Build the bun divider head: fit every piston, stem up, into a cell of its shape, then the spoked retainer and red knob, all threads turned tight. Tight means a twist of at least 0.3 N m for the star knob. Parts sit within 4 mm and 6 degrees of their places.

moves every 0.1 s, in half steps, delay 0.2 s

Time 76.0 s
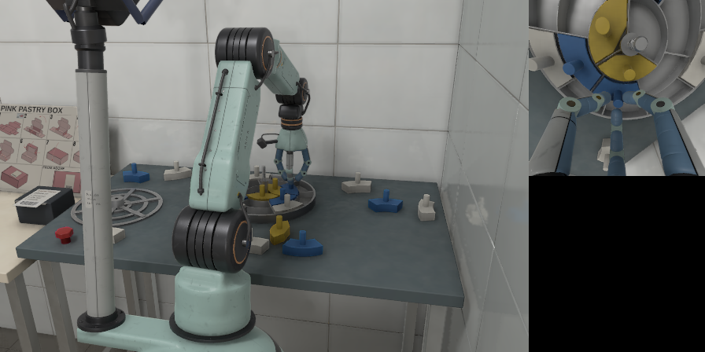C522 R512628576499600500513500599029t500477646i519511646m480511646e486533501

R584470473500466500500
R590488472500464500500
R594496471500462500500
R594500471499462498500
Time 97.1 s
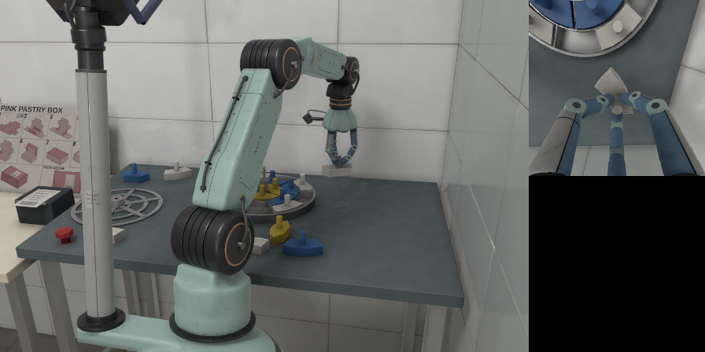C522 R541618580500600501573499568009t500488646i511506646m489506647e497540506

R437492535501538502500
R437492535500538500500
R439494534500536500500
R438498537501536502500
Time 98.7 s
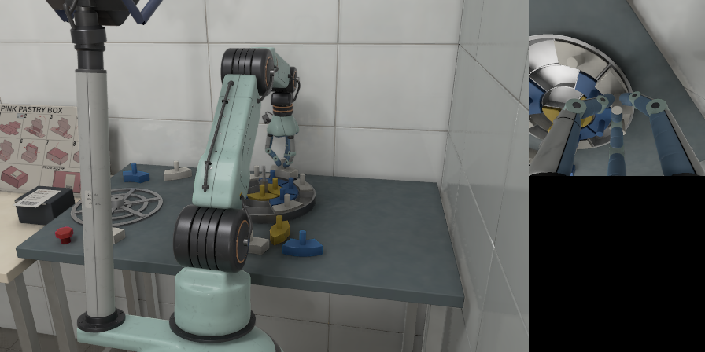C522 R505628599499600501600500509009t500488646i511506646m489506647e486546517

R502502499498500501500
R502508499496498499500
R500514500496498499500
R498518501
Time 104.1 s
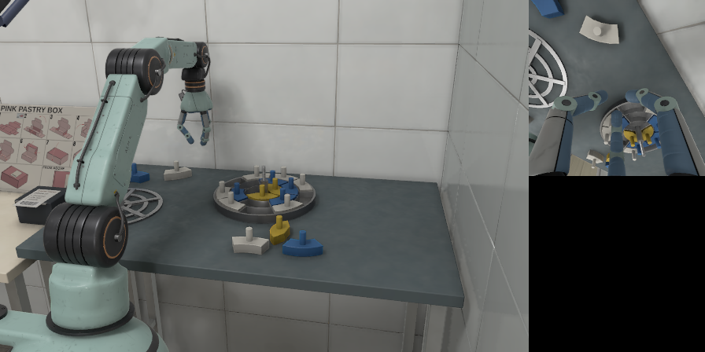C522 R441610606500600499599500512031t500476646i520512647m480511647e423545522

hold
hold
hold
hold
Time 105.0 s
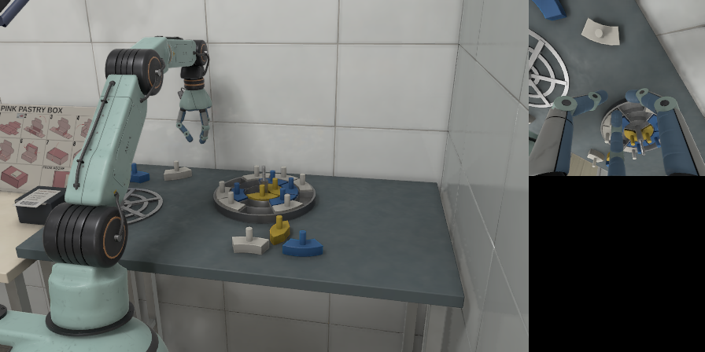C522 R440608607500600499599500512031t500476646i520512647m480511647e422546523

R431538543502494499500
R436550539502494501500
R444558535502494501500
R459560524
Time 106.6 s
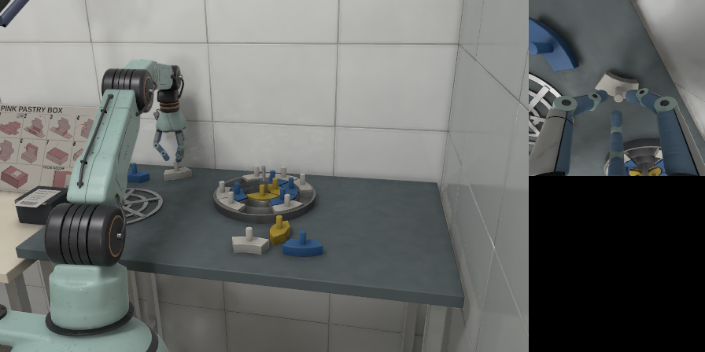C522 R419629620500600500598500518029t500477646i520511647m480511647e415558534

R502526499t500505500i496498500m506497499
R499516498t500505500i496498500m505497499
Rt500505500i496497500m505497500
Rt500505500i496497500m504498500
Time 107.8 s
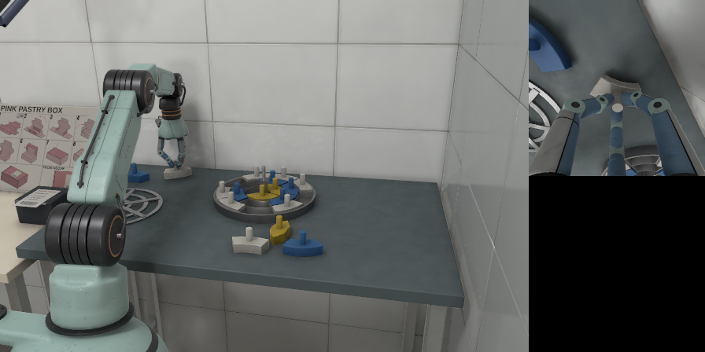C522 R420632619500600500598500519010t500487646i513507646m490505646e415558534

R555452438500510500500t500510495i487492493m511494493
R564462427500514500500t500511495i485491492m513493492
R567472422500518500500t500512494i484490491m514492491
R571478421498518501500
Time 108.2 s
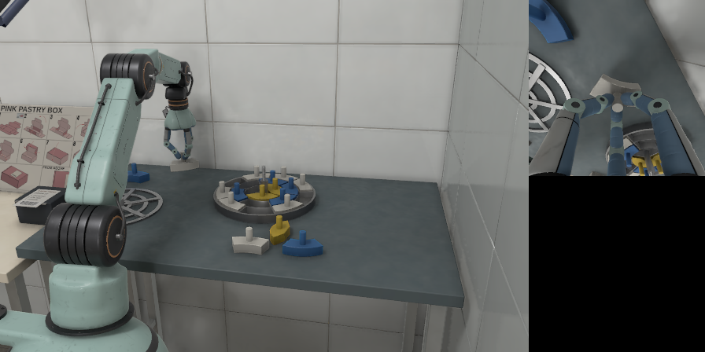C522 R431623607500600501599500511009t500487646i513507646m491505646e419545522

R570482419498518501500
R569482422498518501500
R569482422498516501500
R569482422500516500500
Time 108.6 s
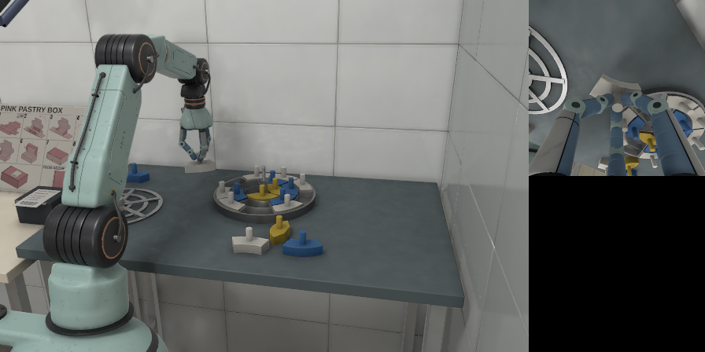C522 R446618590499600501600501497009t500487646i513507646m491505646e423534509

R572482419499518498500
R570482419498518499500
R569482422498518501500
R571482421498518501500
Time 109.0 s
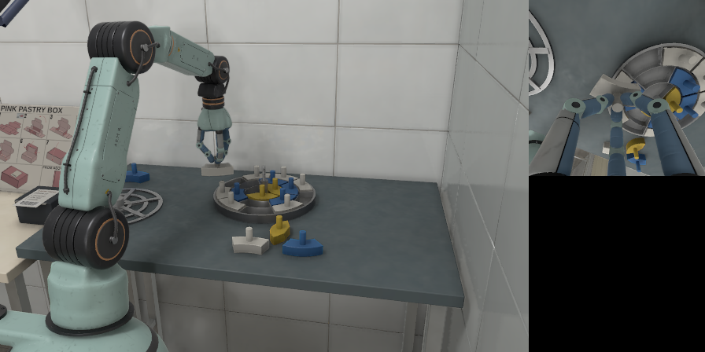C522 R461615572499600501599501485009t500487646i513507646m491505646e424528498

R570484419498516499500
R568490420498516499500
R567510424498516499500
R563530430498514499500
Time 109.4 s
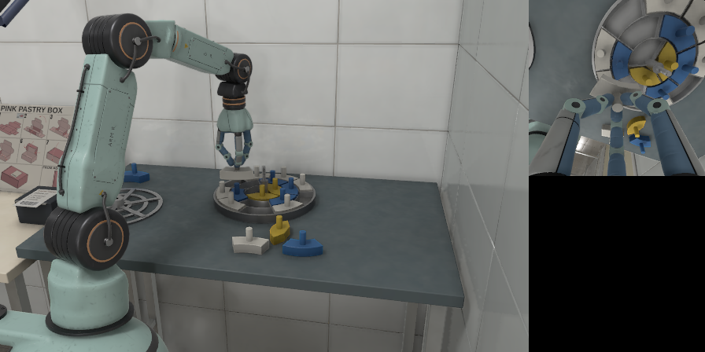C522 R476612555499600501596501472009t500487646i513507646m491505646e425525490

R546550449500510500500
R526560469500506500500
R511550486
R503534495
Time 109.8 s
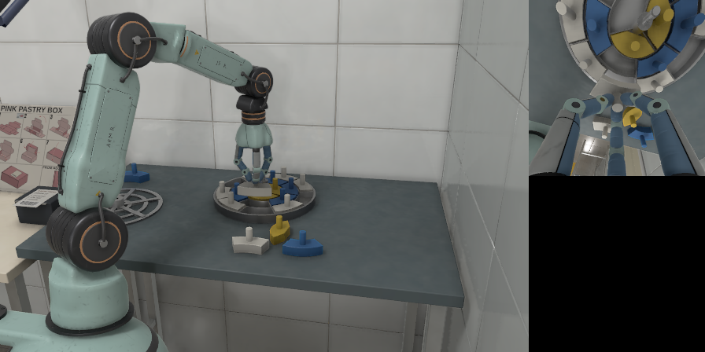C522 R487621544498600501593502464009t500487646i513507646m491505646e429526490

R500518500
R500510500
hold
R500502500
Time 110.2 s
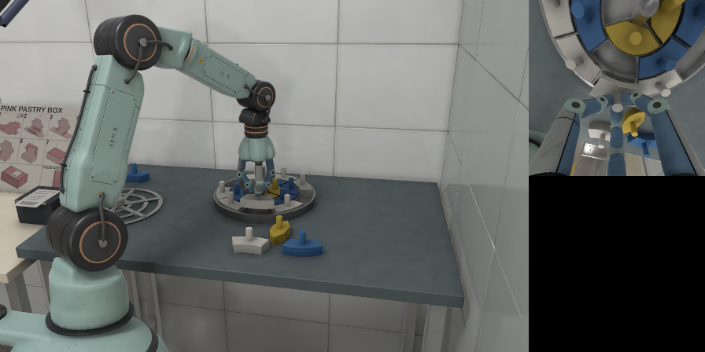C522 R487626543499600500593501464009t500487646i513507646m491505646e430526491

hold
hold
hold
R496502501501500498500
R494508502503502495500
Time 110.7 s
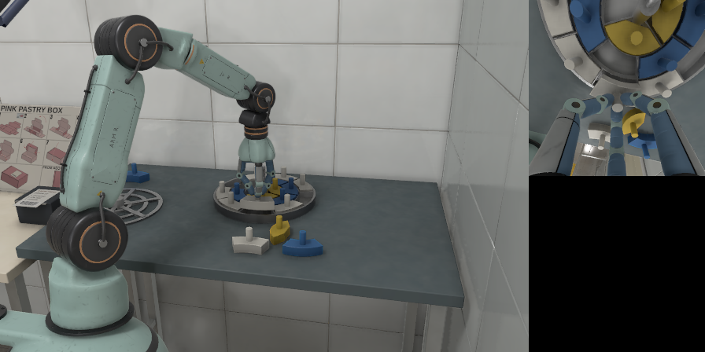C522 R487627543499600500593501464009t500487646i513507646m491505646e430526491

R494514502
R498520501
R500522500
R500522500
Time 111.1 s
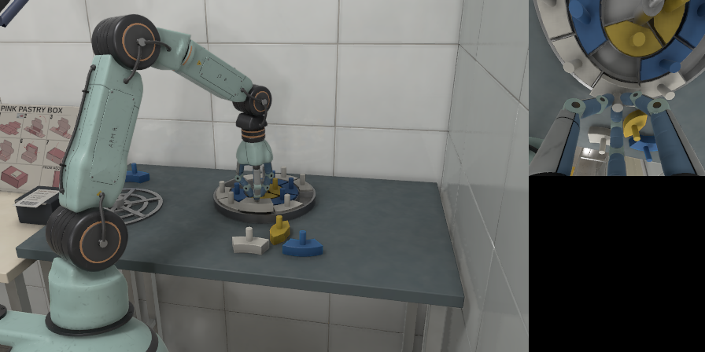C522 R486630543501600501593500463009t500487646i513507646m491505646e430526491

R500518500
R500514500
R500508500
hold
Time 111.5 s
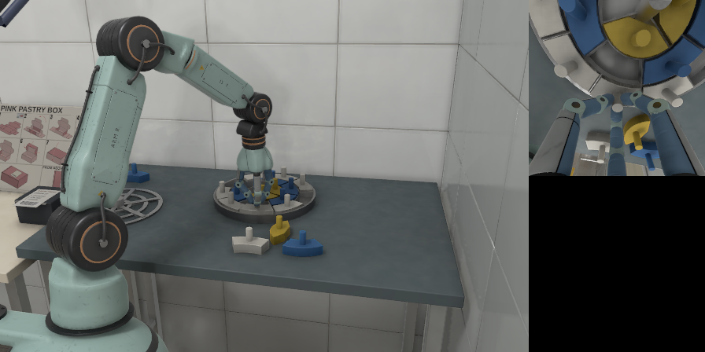C522 R487634543501600501593500463009t500487646i513507646m491505646e431527492

hold
R500500500t500509496i488492493m511494494
R500502500t500503499i496497498m504498498
R500500500t500499500i501501500m499501500
R500496500t500497500i503502500m497502500
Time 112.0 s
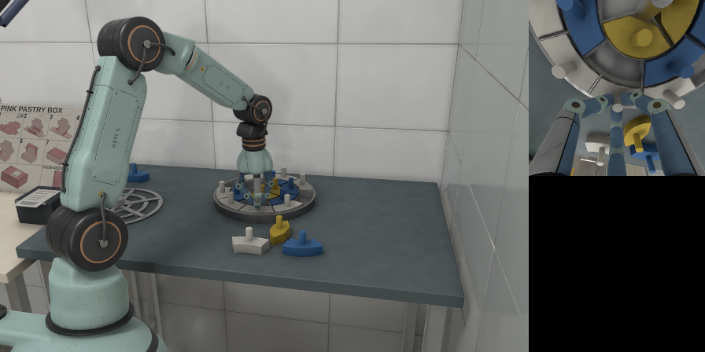C522 R487634543501600501593500463009t500487646i513507646m490505646e431527493

R502486499t500495500i504502500m496502500
R504472493t500491500i507504500m491505500
R515456473500498500500t500493500i505503500
R529450450
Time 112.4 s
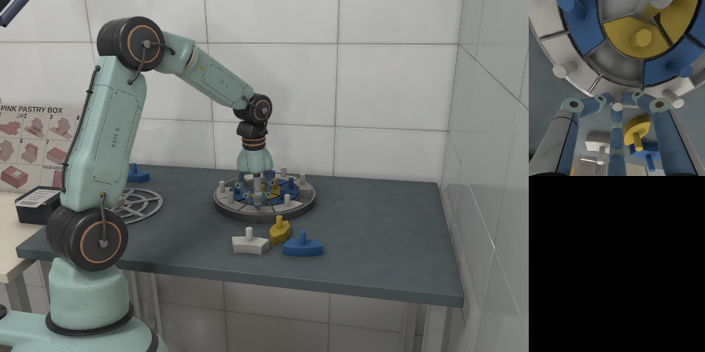C522 R487632543501600501593500463018t500483646i516509646m487507646e430527491

R544462429498496501500
R552482414
R547502420498496501500
R538518437
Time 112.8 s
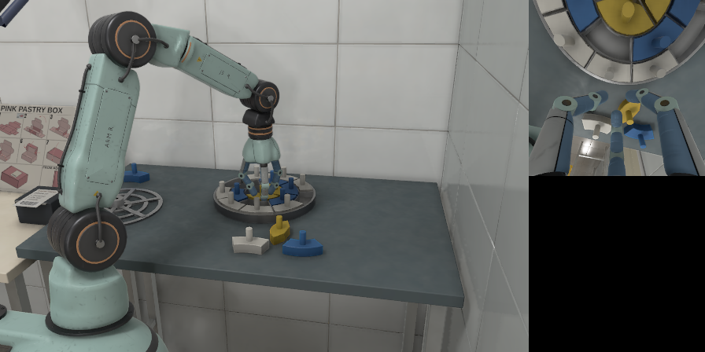C522 R494623531501600501594500466030t500477646i520512646m480511646e429524486

R524524462
R511524482498500501500
R503516495
R499508498
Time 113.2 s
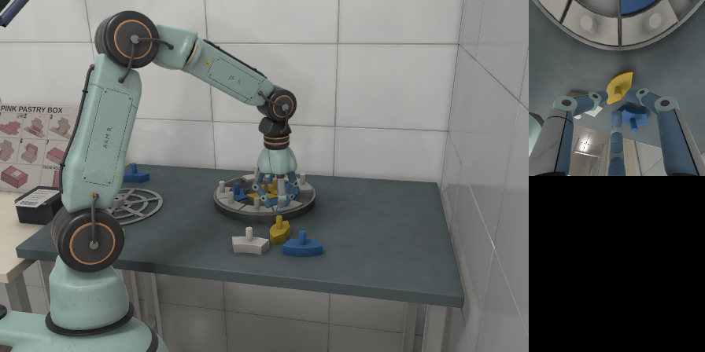C522 R501627519500600501594500467030t500477646i520512646m480511646e432525485

R498504501
hold
hold
hold
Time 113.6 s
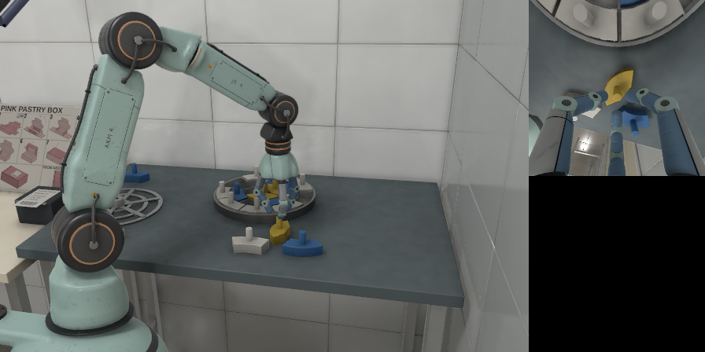C522 R501629519500600500594500467030t500477646i520512646m480511646e433525486

R500514500t500504500i496498500m503498500
R500528500
R500534500t500504500i496498500m503498500
R500530500t500504500i496498500m504498500
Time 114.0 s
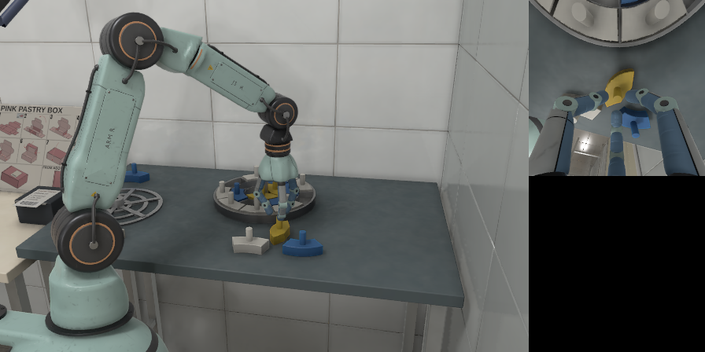C522 R501632519500600500594500467025t500480646i518510647m482510646e434526486

R500516500t500504500i496498500
Rt500504500i496497500m504498500
R500500500t500504500i496497500m504498500
Rt500504500i496497500m504498500
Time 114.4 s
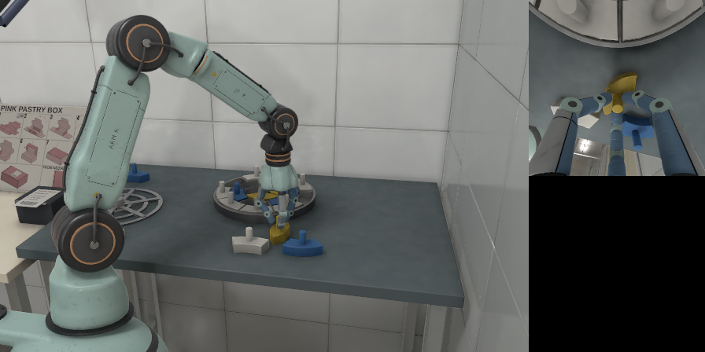C522 R501636519500600500594500467016t500485646i514508647m485508646e436527487

Rt500502500i500500499m504498500
Rt500502499i496498498m503498499
R500498500t500507496i489494494m509495494
R499488502t500509495i487492493m511494493
R498472509t500508496
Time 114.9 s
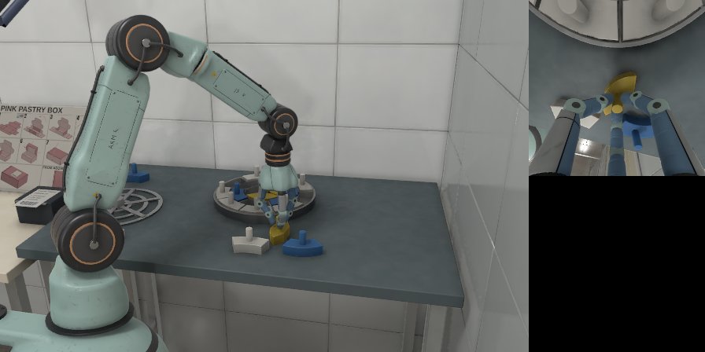C522 R501636519500600500594500467011t500487646i512507646m488507646e435526487

R493450527500502500500
R486436546500506500500i489493494
R480434568500510500500t500509496i487493493m511494494
R478440581500512500500t500510495i486492491m513493492
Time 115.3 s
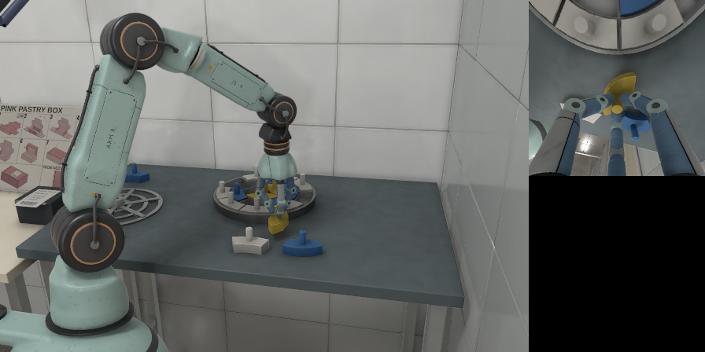C522 R499626525500600500594500465010t500487646i511506646m488506646e432525486

R476448588501512502500t500511494i484491490m515492491
R473452593501512502500
R472454596500512500500
R473456593502512499500
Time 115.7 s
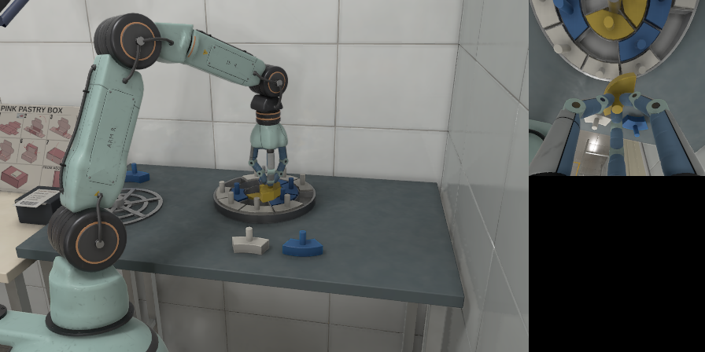C522 R494614543500600500590500457009t500488646i511507646m489506646e431526490

R474456595502512499500
R476462595502512501500
R474482595501512502500
R474508591500512500500
